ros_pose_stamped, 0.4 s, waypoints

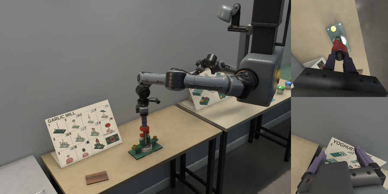R 514 -337 1140, 71 -40 -58, -3 -84 54, 94. L 563 342 1021, 0 0 -100, -56 83 0, 27. Base. Camera -252 1641 1919, 47 -77 -43, -86 -51 -4
right_pose: {position: {x: 0.5138, y: -0.3373, z: 1.1400}, orientation: {x: 0.885, y: 0.093, z: 0.371, w: 0.266}}
right_gripper: {position: 0.0940}
left_pose: {position: {x: 0.5630, y: 0.3421, z: 1.0212}, orientation: {x: -0.293, y: 0.956, z: 0.002, w: 0.001}}
left_gripper: {position: 0.0266}
base: {forward: 0.0000, left: 0.0000, turn_left: 0.000}

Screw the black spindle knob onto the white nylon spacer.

right_pose: {position: {x: 0.5139, y: -0.3374, z: 1.1401}, orientation: {x: 0.885, y: 0.093, z: 0.371, w: 0.266}}
left_pose: {position: {x: 0.5630, y: 0.3422, z: 1.0182}, orientation: {x: 0.008, y: 1.000, z: 0.001, w: 0.001}}
left_gripper: {position: 0.0000}
